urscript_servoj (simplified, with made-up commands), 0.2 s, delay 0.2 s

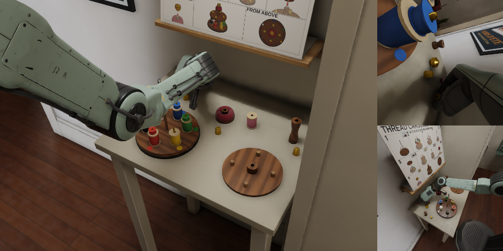R joints -16 24 52 49 -42 -122, 697 286 18, 64 8 -76, -12 99 0, 5, tips 19 38 148, 21 73 150, 8 52 83, -14 48 74. Torso joints 787. Camera 41 -454 800, 44 56 -70, 73 -67 -8
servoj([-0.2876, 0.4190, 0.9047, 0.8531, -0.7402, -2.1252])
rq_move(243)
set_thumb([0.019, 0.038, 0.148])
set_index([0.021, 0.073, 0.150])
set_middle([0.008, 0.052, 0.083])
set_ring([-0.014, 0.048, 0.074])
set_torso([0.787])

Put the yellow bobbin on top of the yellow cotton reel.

servoj([-0.2871, 0.4051, 0.9510, 0.8259, -0.7624, -2.0897])
rq_move(255)
set_thumb([0.020, 0.049, 0.146])
set_index([0.023, 0.062, 0.147])
set_middle([0.008, 0.053, 0.076])
set_ring([-0.014, 0.049, 0.069])
